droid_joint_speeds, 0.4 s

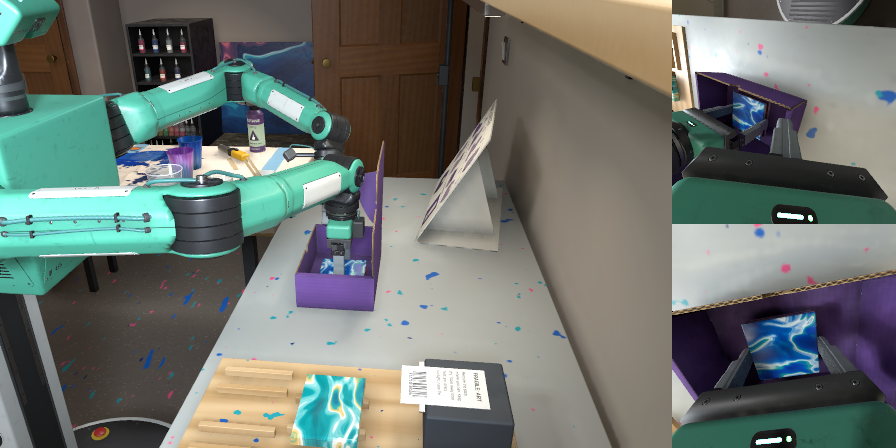R joints 91 -4 -99 66 -85 82 -111, 620 135 32, 0 0 -100, 0 100 0, 94. L joints 106 59 -113 104 119 -61 35, 570 258 87, 0 -47 -88, -2 88 -47, 0. Torso joints 575. Base. Camera 748 -879 598, -12 90 -41, 99 13 -2

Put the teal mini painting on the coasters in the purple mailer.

[-0.02, -0.01, -0.01, -0.01, -0.01, -0.01, -0.01, 0.03, 0.00, 0.00, 0.00, 0.00, 0.00, 0.00, 0.00, 1.00, 0.000, 0.000, 0.000, 0.000]
